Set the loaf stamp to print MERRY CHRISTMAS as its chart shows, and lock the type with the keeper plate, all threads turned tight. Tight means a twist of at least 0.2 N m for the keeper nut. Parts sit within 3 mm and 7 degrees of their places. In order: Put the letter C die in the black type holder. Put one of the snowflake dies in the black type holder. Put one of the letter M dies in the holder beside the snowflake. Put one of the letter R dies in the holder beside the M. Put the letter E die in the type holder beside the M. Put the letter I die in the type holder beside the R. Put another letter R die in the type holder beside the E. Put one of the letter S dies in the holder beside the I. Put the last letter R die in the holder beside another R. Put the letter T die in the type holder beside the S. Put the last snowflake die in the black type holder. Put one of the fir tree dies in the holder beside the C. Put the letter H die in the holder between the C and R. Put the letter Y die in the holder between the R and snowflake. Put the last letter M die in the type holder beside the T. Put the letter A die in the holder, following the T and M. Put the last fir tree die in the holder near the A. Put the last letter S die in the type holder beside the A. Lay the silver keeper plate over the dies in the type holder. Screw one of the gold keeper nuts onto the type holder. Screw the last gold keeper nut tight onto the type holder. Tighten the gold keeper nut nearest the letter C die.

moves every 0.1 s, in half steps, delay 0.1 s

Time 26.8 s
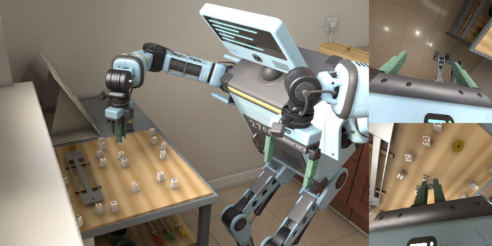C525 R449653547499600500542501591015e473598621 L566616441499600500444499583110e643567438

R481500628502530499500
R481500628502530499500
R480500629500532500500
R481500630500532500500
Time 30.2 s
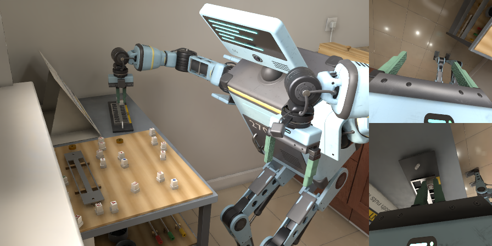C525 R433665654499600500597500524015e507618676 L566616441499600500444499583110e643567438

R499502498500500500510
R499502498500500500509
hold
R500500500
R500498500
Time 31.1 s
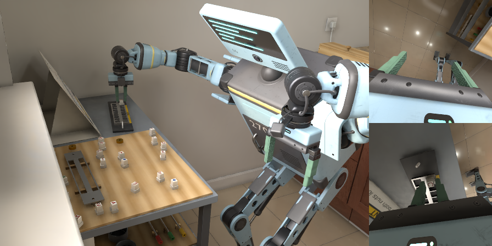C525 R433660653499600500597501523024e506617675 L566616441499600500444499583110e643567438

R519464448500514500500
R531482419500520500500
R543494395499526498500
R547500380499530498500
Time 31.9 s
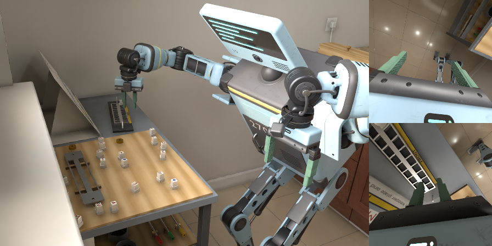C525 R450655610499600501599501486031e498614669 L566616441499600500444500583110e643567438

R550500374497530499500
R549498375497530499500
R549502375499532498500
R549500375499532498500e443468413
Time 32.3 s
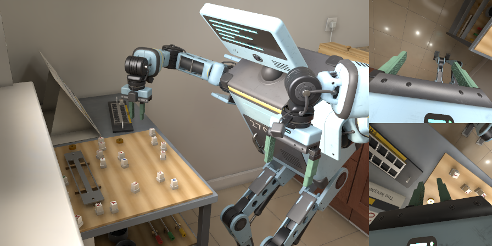C525 R461655583499600501593501463031e486608655 L566616441499600500444500583110e643567438

R549500375499530498500e446466404
R549498375497530499500e452470393
R550500374497532499500e458474389
R550500376498532501500e466476379
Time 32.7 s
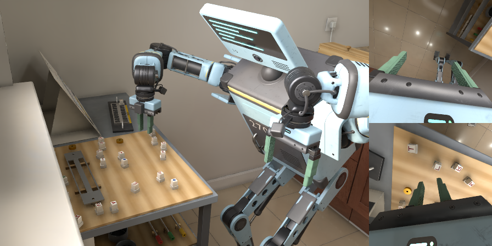C525 R472655555500600500582500443031e476601632 L566616441499600500444500583110e643567438

R549500375500532500500e475478374
R549498375499530498500e486478376
R550500376497530499500
R548500377497530499500
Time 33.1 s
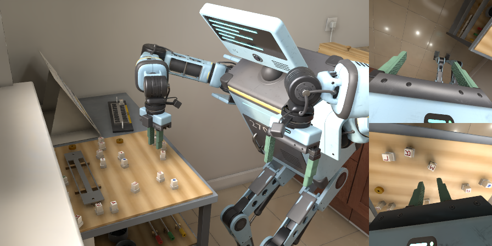C525 R483655528500600501567501425031e472597604 L566616441499600500444500583110e643566438

R550500376499532498500
R549500379500530500500
R542502391498526501500
R533504410498522501500e534494415
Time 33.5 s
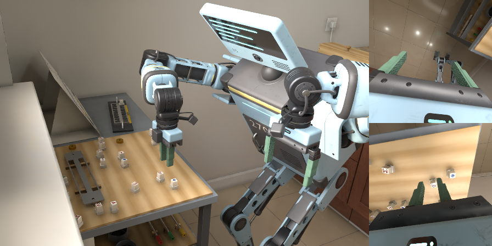C525 R494655502500600501549501413031e478596578 L566616440499600500444500583110e643566438

R521504444498514501500
R509502473498508501500
R501500490
hold
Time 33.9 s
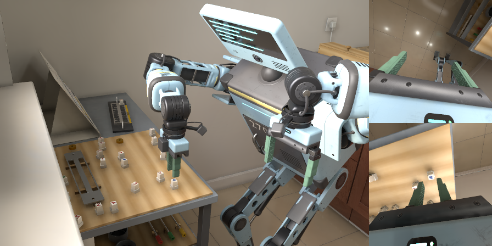C525 R497656494500600500542500409031e482596570 L566616441499600500444500583110e643567438

hold
R503510501500496500500
R508524502500494500500
R507536500
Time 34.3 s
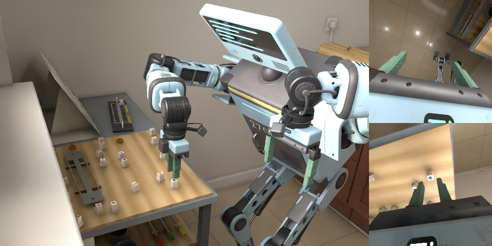C525 R498659494499600500544500410031e481597570 L566616441499600500444499583110e643567438

R504538500500498500500
R502532499
R500520500500500500469
R500510500
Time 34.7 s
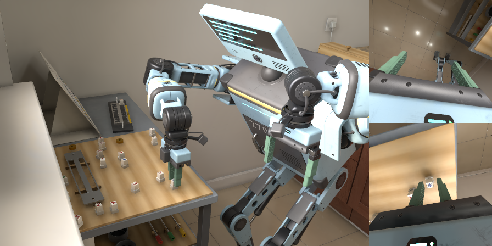C525 R499665494500600500545500411023e481600569 L566616441499600500444499583110e643567438

hold
hold
R500500500
R500492500
R499480503
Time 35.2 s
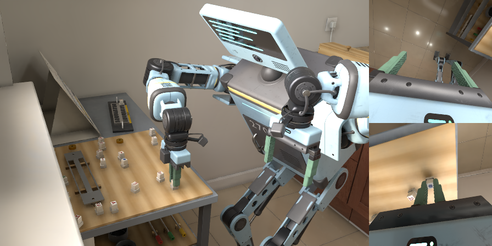C525 R499665494500600500545500410015e481600569 L566616441499600500444499583110e643567438

R497458507500498500500
R494444516500496500500
R482454540500490500500
R469474567500482500500
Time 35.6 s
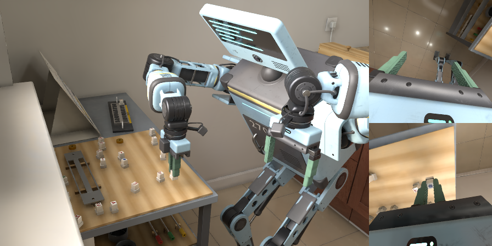C525 R497655499499600500548500412015e480596574 L566616440499600500444499583110e643567438

R456488592499476498500
R449496606502474499500e471500611
R446500612503472501500e478502615
R447500614503470501500e485510616
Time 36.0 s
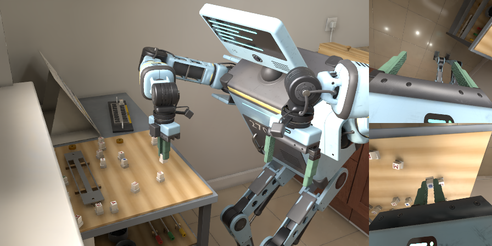C525 R486654520500600500564500423015e473596597 L566616441499600500444499583110e643567438

R447502614500470500500e493518620
R446502612500472500500e504514618
R445500615503472501500
R447500614503470501500
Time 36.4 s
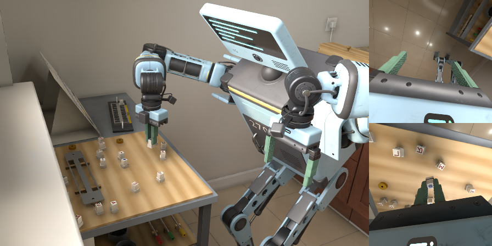C525 R474654545500600500580500439015e474599623 L566616441499600500444499583110e643567438

R448500613500470500500
R447500614500472500500
R447500614501472502500
R446500612501470502500e543518584
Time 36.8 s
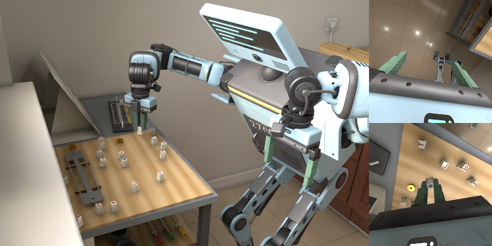C525 R462654570500600499591500458015e481605646 L566616441499600500444499583110e643567438

R446500612503470501500
R447500614503470501500
R447502614501472502500
R447500614500472500500
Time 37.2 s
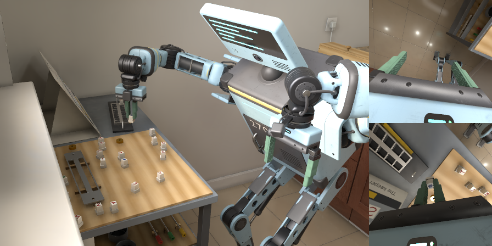C525 R450654595500600500598500479015e490610661 L566616441499600500444499583110e643567438

R447500614502470499500
R446500612501470502500
R447500614501470502500
R448500613501470502500
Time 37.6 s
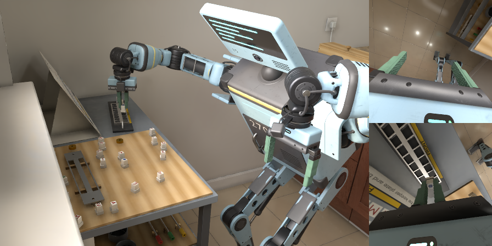C525 R439654620500600499600500501015e497613668 L566616441499600500444499583110e643566438

R446500610501472502500
R449502603501472502500
R460508582503478501500
R472516558503484501500
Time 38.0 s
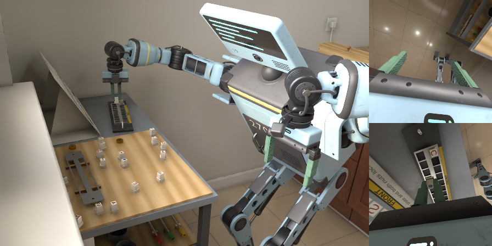C525 R428655642500600499598500521015e499614670 L566616441499600500444499583110e643566438

R483524530
R492530510
R497524499
R500514500
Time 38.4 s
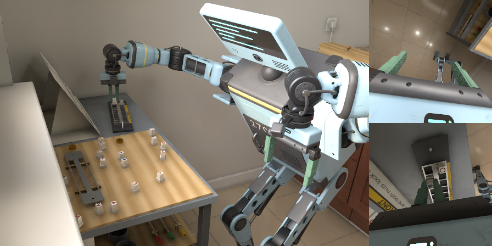C525 R426660646500600500597500524015e499614670 L566616441499600500444499583110e643566438

R502506499498498501500
hold
R500500500500500500500
hold
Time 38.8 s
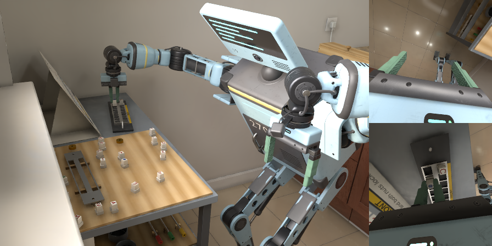C525 R426661646500600500597500525015e499614670 L566616441499600500444499583110e643566438

hold
R499504498
R499508498500502500500
R499510498
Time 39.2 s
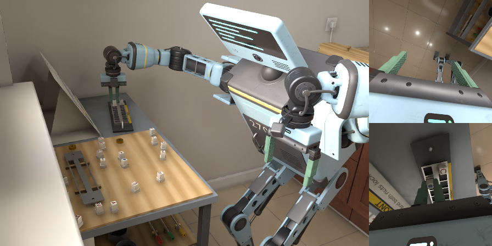C525 R426662646500600500597500524015e499615670 L566616441499600500444499583110e643566438

R500510500
R500510500
R500510500
R500508500
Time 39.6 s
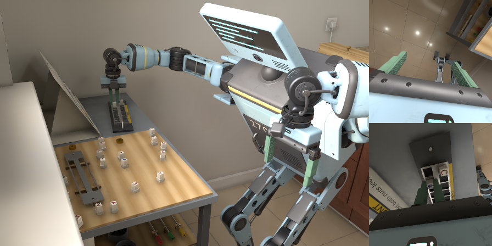C525 R426664646500600500597500524015e499615670 L566616441499600500444499583110e643566438

hold
hold
R500500500500500500510
R500500500500500500509
hold
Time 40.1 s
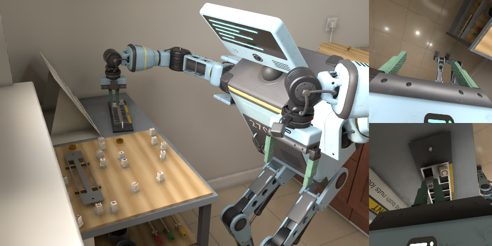C525 R426665646500600500597500524024e499615670 L566616441499600500444499583110e643566438

hold
R500496500
R500488500
R501476497
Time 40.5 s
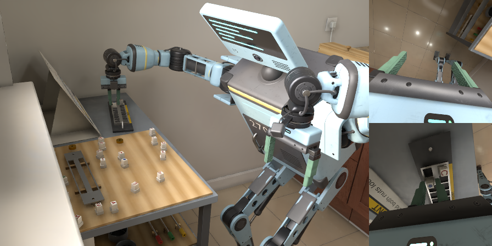C525 R426663646500600500597500524024e499615670 L566616441499600500444499583110e643566438

R506462491
R515460474500500500507
R531474447500502500500
R544490420
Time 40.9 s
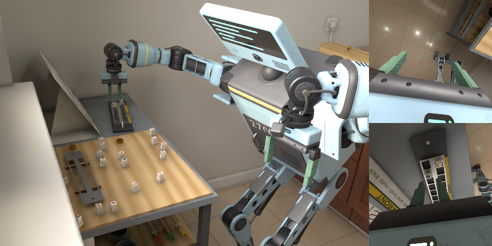C525 R429656639500600500597500524031e500614670 L566616441499600500444500583110e643566438

R554498402500504500500
R561500391499504498500
R563500387499504498500
R565500386499504498500
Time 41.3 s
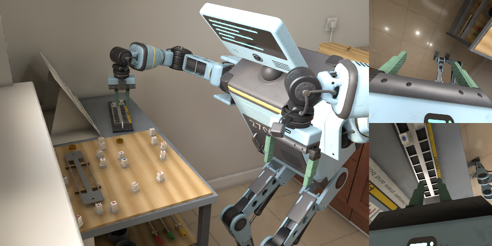C525 R442656617499600500598501521031e498614669 L566616441499600500444500583110e643566438

R564500384499504498500
R564500384e462488462 Le500500500
R564502384499504498500e458484453
R563500387e453484444
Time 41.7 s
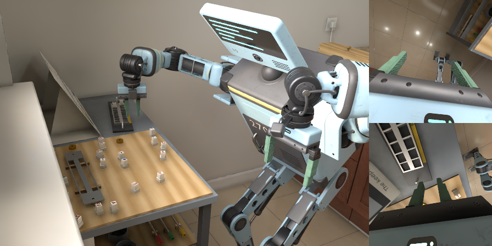C525 R456656592499600500598501518031e490612661 L566616441499600500444500583110e643566438

R565502386499504498500e450488432
R563500387e447486424
R563500387500504500500e448484414
R565500386e452482402
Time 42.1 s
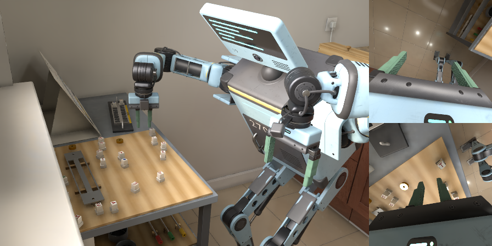C525 R471656567499600500599500515031e479608644 L566616441499600500444500583110e643566438

R563500387499504498500e458484396
R559500392e468486393
R553504405497504499500e477488401
R543504426
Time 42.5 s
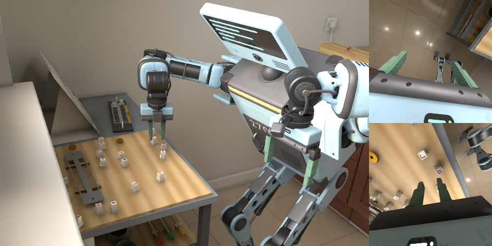C525 R484656544500600500599500513031e472605621 L566616440499600500444500583110e643566438

R526504455
R512502478500500500500
hold
hold
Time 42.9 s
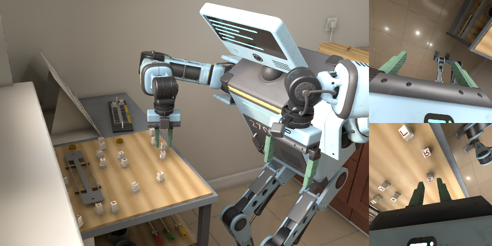C525 R488657538500600500599500512031e471605613 L566616441499600500444500583110e643566438

R500500500
hold
R500504500
R498512501
R498524501
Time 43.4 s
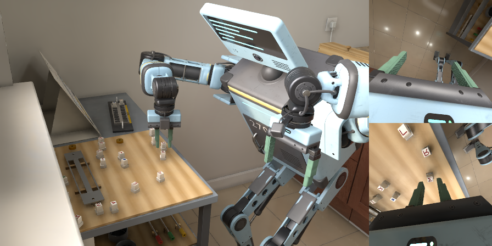C525 R488658538500600500599500512031e471605613 L566616441499600500444499583110e643566438

R498532501
R498534501
R500526500
R501516502500500500469
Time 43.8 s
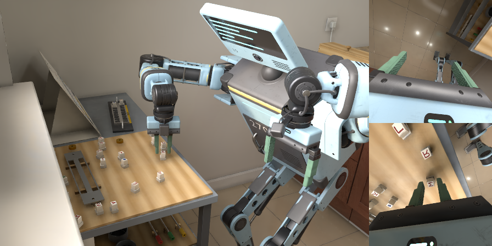C525 R488665538500600500599500512031e471609613 L566616441499600500444499583110e643566438

R500506500
hold
hold
R500496500
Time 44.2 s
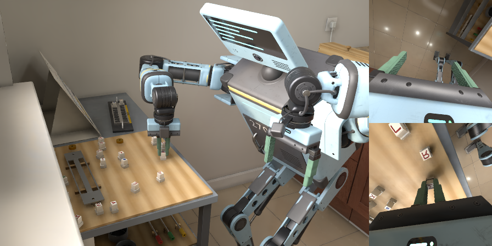C525 R488665538500600500599500512015e471609614 L566616441499600500444499583110e643566438

R500488500
R498474501
R495454508
R488446522500498500500
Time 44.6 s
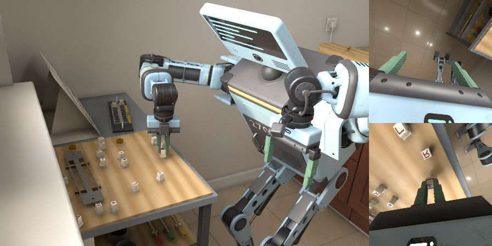C525 R487660539500600500599500512015e471607614 L566616441499600500444499583110e643566438

R473460548e508484554
R458480576500498500500e517494584
R444492599500496500500e525508603
R437500611502496499500e533518609
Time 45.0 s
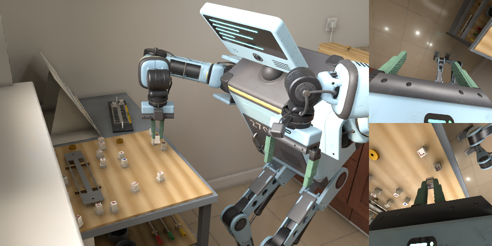C525 R479654554500600499599500514015e475606631 L566617441499600500444499583110e643566438

R432500614502496499500e541518606
R433500615e546516596
R435500614501496502500e550516587
R434500613501496502500e548516576
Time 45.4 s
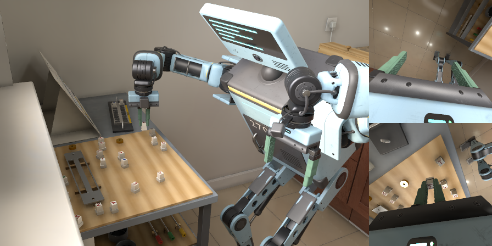C525 R464654578500600500599500517015e484609653 L566616441499600500444499583110e643567438

R433500615501496502500e548514564
R433500615500496500500
R433502615500496500500
R432500614501496502500
